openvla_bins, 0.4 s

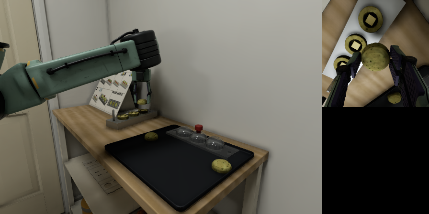R -92 -36 871, 0 97 23, 100 2 -9, 51. Base. Camera 281, 0 -97 -23

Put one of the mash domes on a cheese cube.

125 122 167 127 117 126 106 128 128 128
